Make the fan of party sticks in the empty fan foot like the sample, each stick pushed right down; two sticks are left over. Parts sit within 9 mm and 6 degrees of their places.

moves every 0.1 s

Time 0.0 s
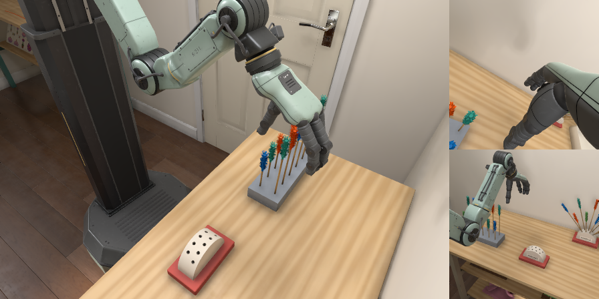C543 R534601367500600500574500433115t519487648i527625649m505626650r484626645e456594429

hold
B495500500
B484500500
B470500500
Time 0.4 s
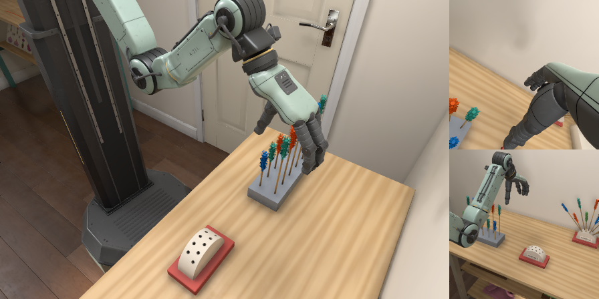C543 R531601369500600501574501433115t519487648i527625649m505626650r484626645e454594431

B460500500
B458500500
B464500500
B477500500
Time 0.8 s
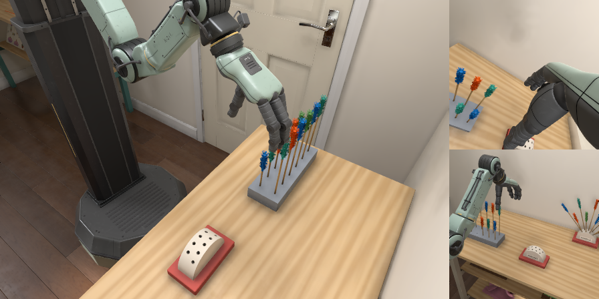C543 R517600382500600500574499433115t519487648i527625649m505626650r484626645e441594442

hold
hold
hold
hold
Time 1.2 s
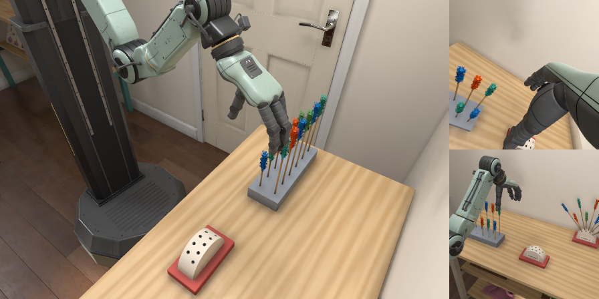C543 R518601381500600500574500433115t519487648i527625649m505626650r484626645e440594444

hold
hold
hold
hold
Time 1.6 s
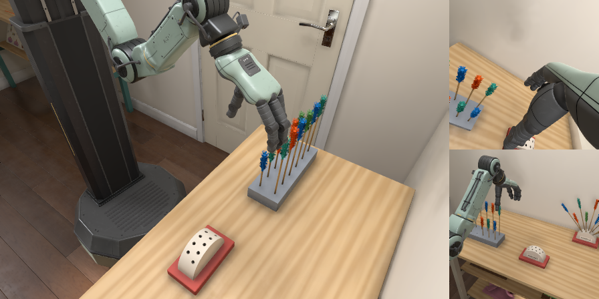C543 R517600382500600500574500433115t519487648i527625649m505626650r484626645e440594444

hold
hold
R499499502496498500500t500502501i500498501m500498500r500498500
R500500502491497501500t500506501i500494501m500494500r500494500
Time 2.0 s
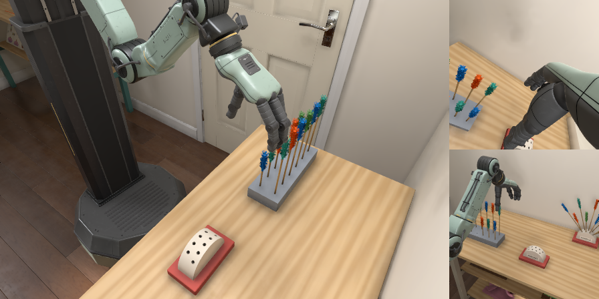C543 R517600382500600498575498434115t519488648i527625649m505625650r484626645e439595444

R501501502487496502500t500509501i500491501m500491500r500491500
R500501503484494502500t500510500i500490500m500489500r500490500
R500500504483493502500t500510500i500490500m500489500r500489500
R499500504483494503500t500510500i500490500m500489500r500489500
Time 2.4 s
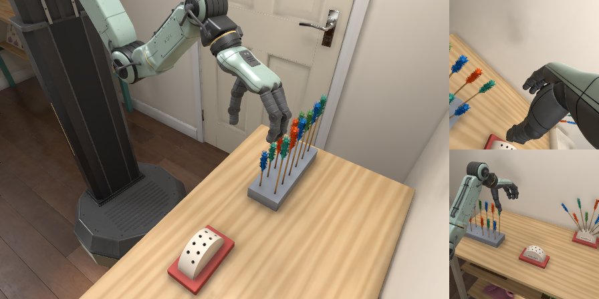C543 R517600382498596472581485443091t520501649i527610650m505611650r484612645e436599451

R499501504482494503500t500511500i500490500m500489500r500489500
R499502504482494503500t500511500i500490500m500489500r500489500
R499501505482494503500t500511500i500490500m500489500r500489500
R498501506483493503500t500511500i500489500m500489500r500489500
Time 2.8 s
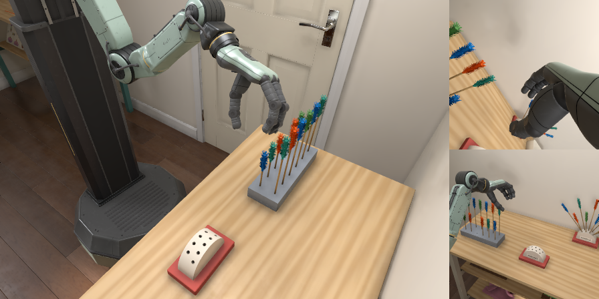C543 R517600383498585447587475457064t520514649i527598650m505597650r484598645e430605460

R497501506483493503500t500510500i500489500m500489500r500489500
R497501506483494503500t500509500i500489500m500489500r500489500
R497501506483494503500t500509500i500489500m500489500r500489500
R496501507483494504500t500509500i500489500m500489500r500489500
